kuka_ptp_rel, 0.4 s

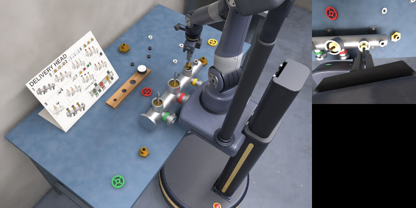R joints 25 9 125 0 46 -40, 286 -107 1022, 0 -1 -100, 27 -96 1, 11. Torso joints 578. Base. Camera -166 812 2026, 33 -48 -81, -81 -59 2

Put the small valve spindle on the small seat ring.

PTP_REL {A1 0.05, A2 1.53, A3 0.72, A4 -0.02, A5 -2.26, A6 -0.03}
GRIP(0.2)
